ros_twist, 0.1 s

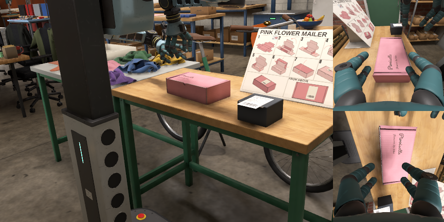R 377 19 1029, 19 -2 -98, 98 -6 19, 56, tips 18 -36 132, 19 36 131, -19 36 131, -19 -36 131. L 470 141 983, -7 -94 -35, -100 7 -1, 84, tips 19 50 131, 19 -50 131, -19 -49 132, -19 49 132. Base. Camera -612 -980 1282, 62 70 -35, 73 -68 -7

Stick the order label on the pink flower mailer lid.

right_twist: {linear: {x: 0.075, y: -0.228, z: -0.118}, angular: {x: -0.07, y: -0.42, z: 0.00}}
right_gripper: {position: 0.045}
right_thumb: {thumb_x: 0.000, thumb_y: 0.092, thumb_z: 0.000}
right_index: {index_x: 0.000, index_y: -0.099, index_z: -0.006}
right_middle: {middle_x: 0.000, middle_y: -0.086, middle_z: 0.000}
right_ring: {ring_x: 0.000, ring_y: 0.104, ring_z: 0.000}
left_twist: {linear: {x: 0.009, y: -0.037, z: -0.008}, angular: {x: 0.50, y: -0.06, z: 0.00}}
left_gripper: {position: 0.077}
left_thumb: {thumb_x: 0.004, thumb_y: -0.050, thumb_z: -0.002}
left_index: {index_x: 0.000, index_y: 0.064, index_z: 0.000}
left_middle: {middle_x: 0.000, middle_y: 0.034, middle_z: -0.010}
left_ring: {ring_x: 0.000, ring_y: -0.034, ring_z: -0.010}
cmd_vel: {linear: {x: 0.000, y: 0.000}, angular: {z: 0.00}}
